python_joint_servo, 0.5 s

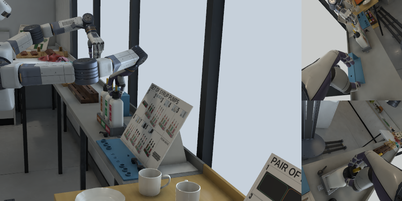R joints 95 23 -87 57 128 -95 -86, 593 -96 198, 0 0 -100, -56 83 0, 32, tips 15 26 124, 25 72 125, 5 73 125, -10 40 62, -21 39 56. L joints 114 51 -103 53 134 -92 -70, 600 385 303, 0 0 -100, -24 97 0, 52, tips 15 -13 124, 23 -81 126, 6 -81 125, -10 -40 66, -21 -39 59. Torso joints 631. Base. Camera 36 -1906 659, 36 90 -25, 93 -37 4
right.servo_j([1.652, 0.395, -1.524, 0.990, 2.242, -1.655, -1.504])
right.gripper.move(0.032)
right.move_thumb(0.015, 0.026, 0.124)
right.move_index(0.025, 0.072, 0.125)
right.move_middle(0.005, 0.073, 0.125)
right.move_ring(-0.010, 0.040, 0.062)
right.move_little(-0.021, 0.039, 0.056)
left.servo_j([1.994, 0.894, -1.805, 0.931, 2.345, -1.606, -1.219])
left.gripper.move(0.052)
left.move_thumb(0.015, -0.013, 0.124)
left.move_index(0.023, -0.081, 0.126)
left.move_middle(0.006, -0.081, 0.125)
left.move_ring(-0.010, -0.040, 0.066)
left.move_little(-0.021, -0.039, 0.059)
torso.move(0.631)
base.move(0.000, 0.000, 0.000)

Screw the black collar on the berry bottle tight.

right.servo_j([1.679, 0.570, -1.579, 1.278, 2.190, -1.285, -1.023])
right.gripper.move(0.017)
right.move_thumb(0.018, 0.046, 0.117)
right.move_index(0.022, 0.060, 0.123)
right.move_middle(0.006, 0.061, 0.121)
right.move_ring(-0.010, 0.041, 0.057)
right.move_little(-0.021, 0.041, 0.052)
left.servo_j([1.993, 0.892, -1.805, 0.927, 2.346, -1.607, -1.220])
left.move_index(0.023, -0.080, 0.126)
left.move_middle(0.005, -0.081, 0.125)
left.move_ring(-0.010, -0.040, 0.065)
left.move_little(-0.021, -0.040, 0.059)
